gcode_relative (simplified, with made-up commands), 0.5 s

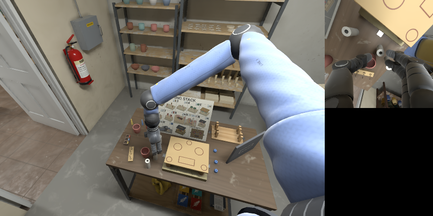R 611 -98 130, -2 -1 -100, -100 -5 2, 36, tips 0 -30 177, 15 28 178, -15 28 178. Base. Camera 138 -26 901, 71 -18 -68, -25 -97 0

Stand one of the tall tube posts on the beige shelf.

G91 G1 X-0.1 Y2.4 Z-9.2 A0.0 B-0.9 C0.6 S36.0
